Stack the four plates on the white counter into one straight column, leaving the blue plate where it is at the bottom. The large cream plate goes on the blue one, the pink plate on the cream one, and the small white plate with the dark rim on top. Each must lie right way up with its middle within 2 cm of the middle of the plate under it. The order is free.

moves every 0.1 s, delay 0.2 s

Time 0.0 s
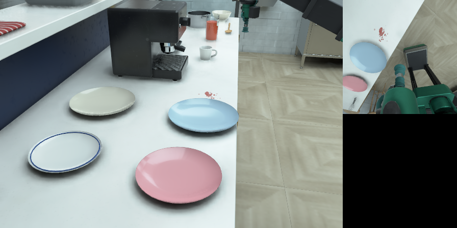C529 R568573529500600500583500555040e587533515

hold
R495501499
R488504498
R476508496
R463511494
R454514493
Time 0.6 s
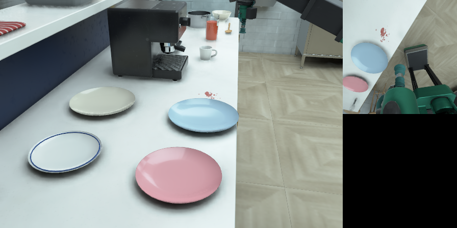C529 R562575528500600500583500555040e582535515

R451515493
R451516492
R450516491
R450516492
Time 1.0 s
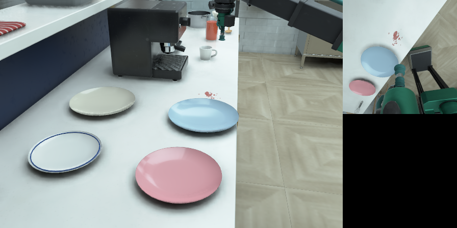C529 R541581525500600500583500555040e562540513

R450515492
R450516492
R451515492
R450516492
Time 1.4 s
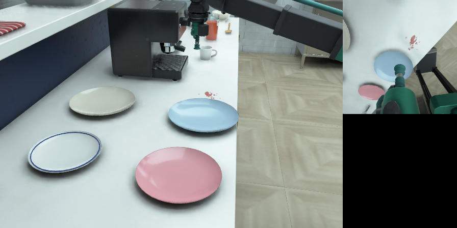C529 R522587522500600500583500555040e546544511

R451515492
R450515491
R450516492
R450516492
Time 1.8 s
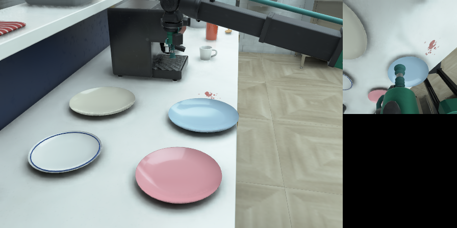C529 R500594518500600500583500555040e525550509

R451516492
R450516492
R450516492
R450517492
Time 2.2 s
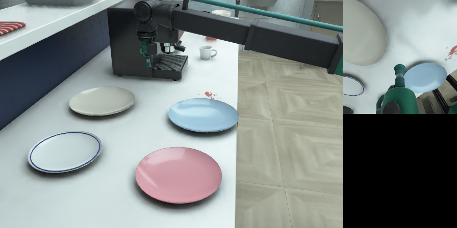C529 R476602514500600500583500555040e499557506

R452519492
R452521492
R453524493
R459526493
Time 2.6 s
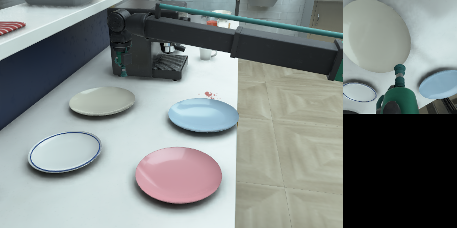C529 R454611511500600500583500555040e478564504

R468526495
R480523497
R490518499
R497510499
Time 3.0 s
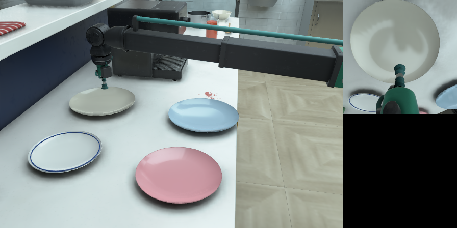C529 R440621509500600500583500555040e465572502

hold
R500500500
hold
hold
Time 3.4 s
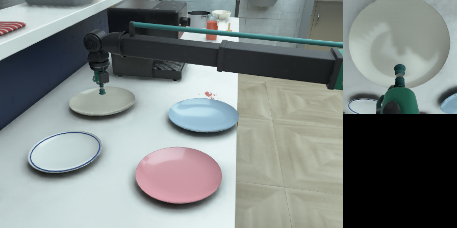C529 R439624509500600500583500555040e463577502

R500505501
R499513502500500500460
R498520502
R499521501
R500518501
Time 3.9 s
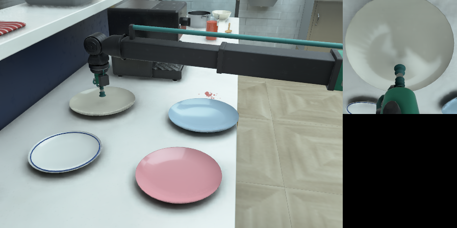C529 R438629509500600500583500555040e462581502

R500514501
R500509500
hold
hold
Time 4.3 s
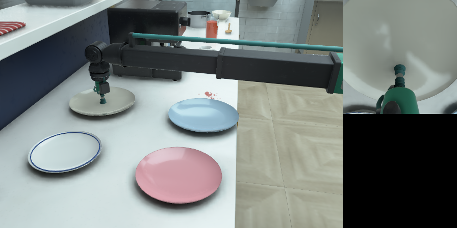C529 R438634509500600500583500555000e462586502

R500499500
R500492500
R501479500
R504469499
R507471498
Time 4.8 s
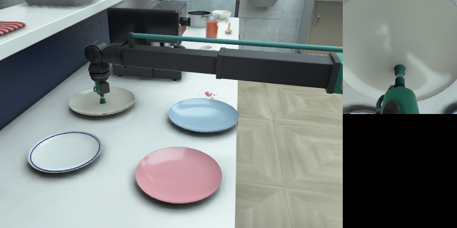C529 R438634510500600500583500555000e462585502

R508480498
R506489498
hold
hold
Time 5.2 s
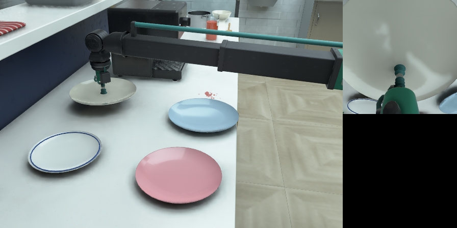C529 R440624509500600500583500555000e465576502

hold
R508498498
R517498495
R530497492
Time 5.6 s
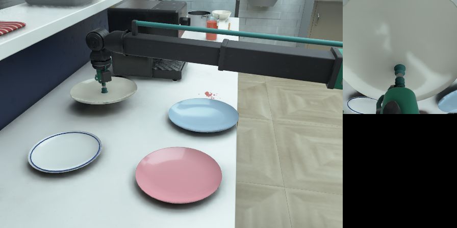C529 R441623509500600500583500555000e466575501

R540497489
R546497487
R549497486
R551497485
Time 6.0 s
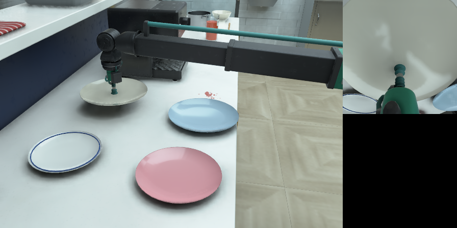C529 R453623505500600500583500555000e477575498

R551497485
R550497485
R550498486
R551498486
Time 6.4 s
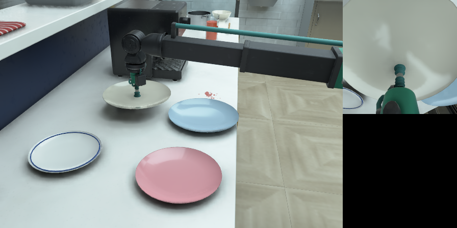C529 R477622498500600500583500555000e504575490

R550497486
R549497485
R550498485
R549499486
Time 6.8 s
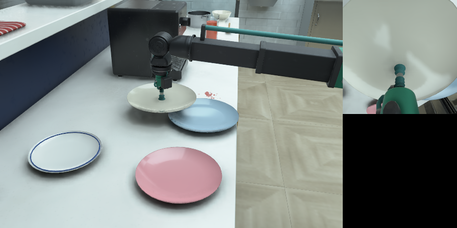C529 R499622492500600500583500555000e526575484

R549502486
R545507487
R538513489
R523515494
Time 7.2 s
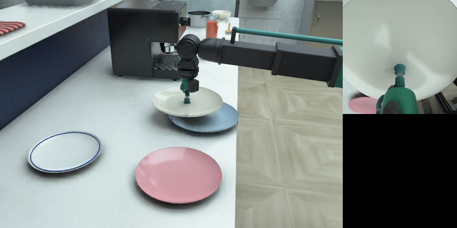C529 R520623485500600500583500555000e547577478

R510515498
R503512499
R501508500
R500503500
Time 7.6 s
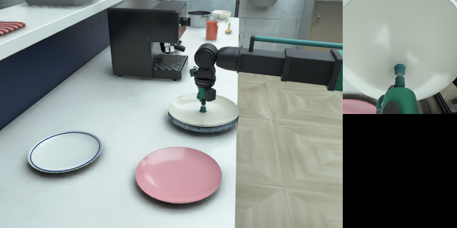C529 R529630483500600500583500555000e553582476

R500503500500500500530
hold
hold
R500503500
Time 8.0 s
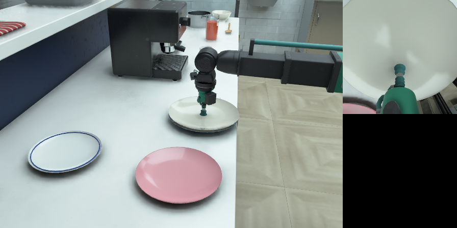C529 R529632483500600500583500555000e553583476

hold
hold
hold
hold
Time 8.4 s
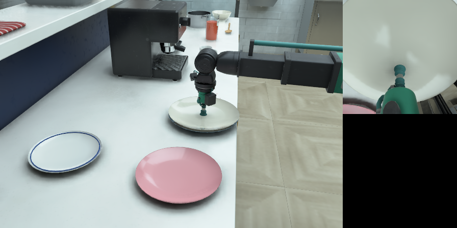C529 R529632483500600500583500555040e553584476

R500493500
R499484499
R497472492
R495466483
R491472470
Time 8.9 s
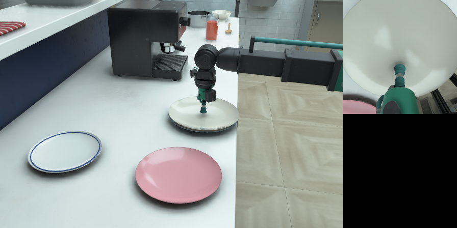C529 R529628482500600500583500555040e553581476

R488481458
R486492452
R485498451
R485501450
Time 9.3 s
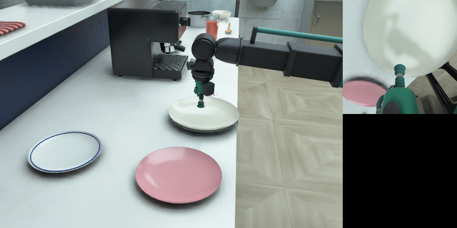C529 R523617465500600500583500555040e548571461

R485501450
R485501450
R485501451
R485501450
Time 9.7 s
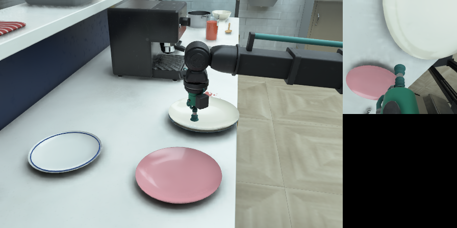C529 R517617443500600500583500555040e542571442

R485501450
R485503451
R486506453
R487510457
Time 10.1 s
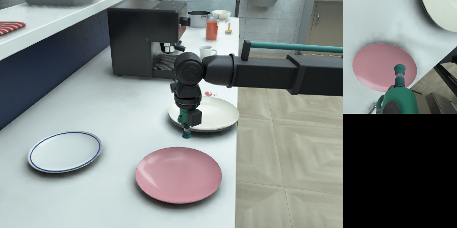C529 R511618424500600500583500555040e536571428

R490512467
R494512480
R498510491
R499506497
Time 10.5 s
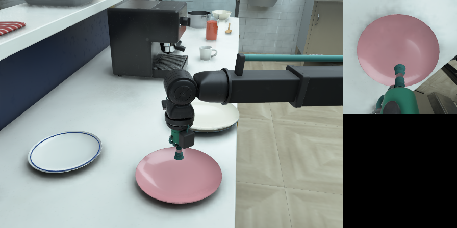C529 R505623407500600500583500555040e530576410

hold
R500500501
hold
hold
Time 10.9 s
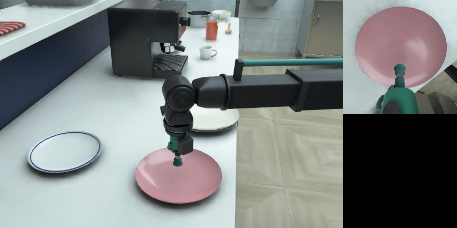C529 R505625406500600500583500555040e530577410

hold
R500508500
R501516501500500500460
R501520501
R501520501
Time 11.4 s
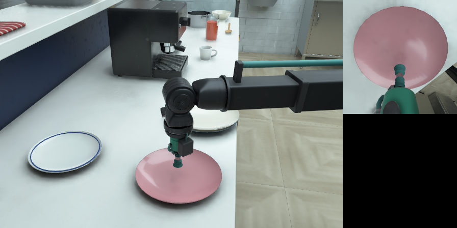C529 R505627406500600500583500555040e530578410

R500516500
R500511500
R500506500
hold
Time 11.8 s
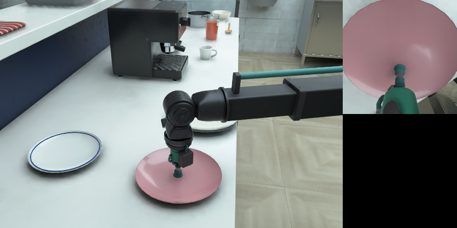C529 R505634406500600500583500555000e530586410

hold
R500498500
R500489500
R501475501
R502465503
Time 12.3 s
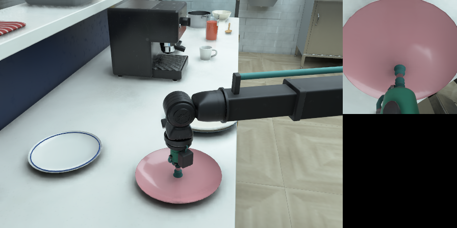C529 R505633406500600500583500555000e530584410

R502468506
R502479508
R502489506
hold
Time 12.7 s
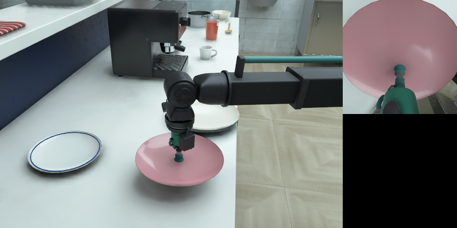C529 R506622408500600500583500555000e531576411

hold
hold
R503498509
R506498519
R510498533
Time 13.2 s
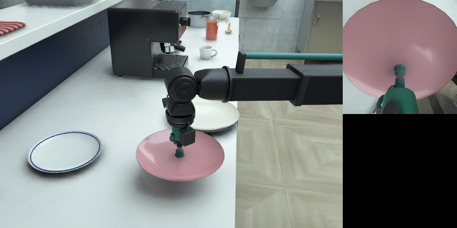C529 R506621409500600500583500555000e532574414

R513498544
R515498551
R516498553
R516498553
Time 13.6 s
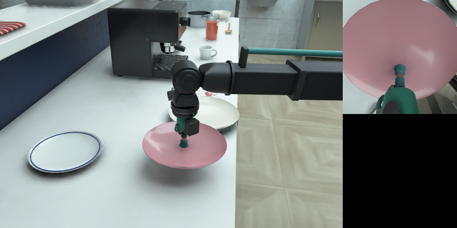C529 R511620425500600500583500555000e537574429

R516497554
R516497554
R516498554
R516499553
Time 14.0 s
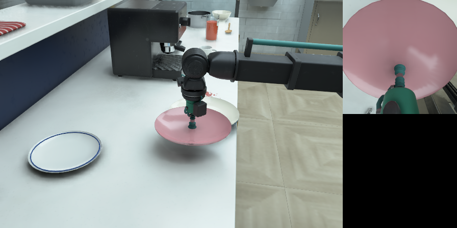C529 R518620449500600500583500555000e544573450

R516500553
R515505550
R513511545
R508516529
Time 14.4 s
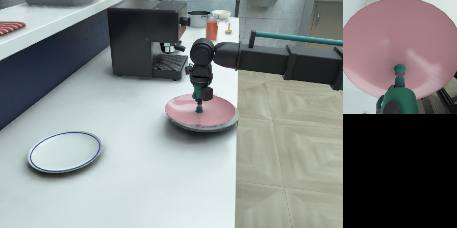C529 R524620469500600500583500555000e549573464

R504518515
R502514505
R501509500
R500505499
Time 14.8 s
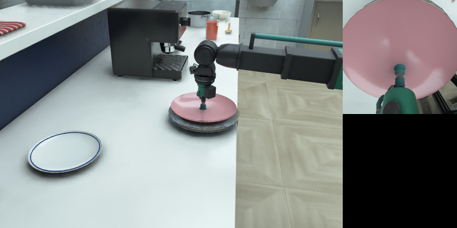C529 R528628483500600500583500555000e553581476

R500503500500500500530
hold
hold
hold
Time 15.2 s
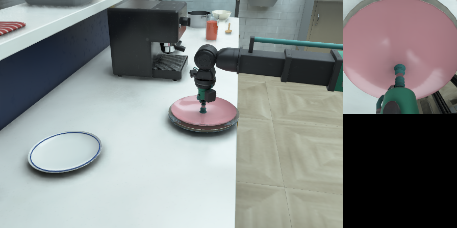C529 R529630483500600500583500555000e553582476

hold
hold
hold
hold
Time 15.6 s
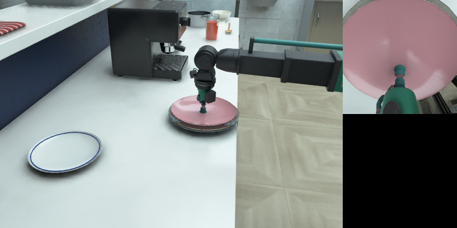C529 R529630483500600500583500555040e553582476

R500492499
R497482498
R487473493
R476470488
R463477481
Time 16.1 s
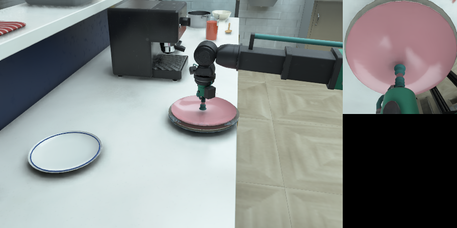C529 R526623482500600500583500555040e550576475

R454488476
R451497475
R451500475
R451500474
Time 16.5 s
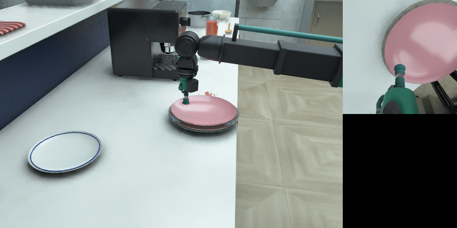C529 R508617472500600500583500555040e532571467

R451500474
R450501474
R451501474
R451500474
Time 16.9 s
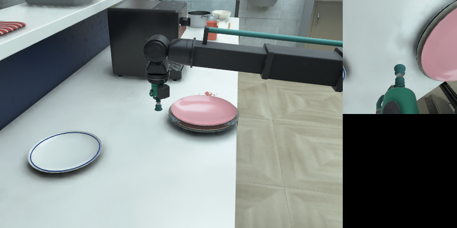C529 R489617462500600500583500555040e516570460

R452500475
R451501475
R449501474
R450501474
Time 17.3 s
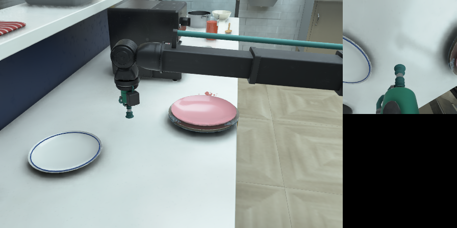C529 R467617451500600500583500555040e495570451

R451501474
R452503474
R453505475
R458508478
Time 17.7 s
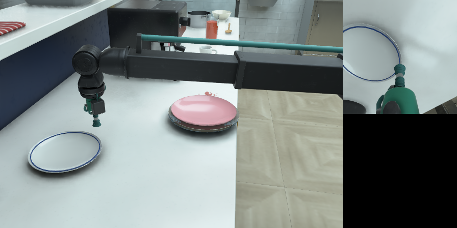C529 R445618440500600500583500555040e473571441

R465511483
R478513488
R489512494
R497507498
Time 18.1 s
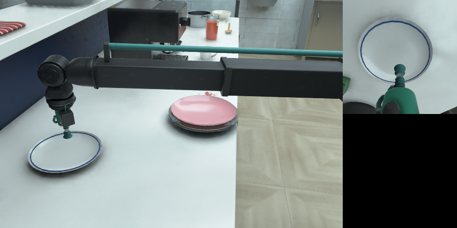C529 R427623431500600500583500555040e452575431

hold
hold
hold
R500508500
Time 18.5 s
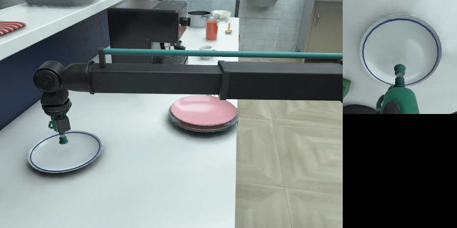C529 R427625430500600500583500555040e452577431

R500516500500500500460
R500520500
R501519500
R501515500
R500512500
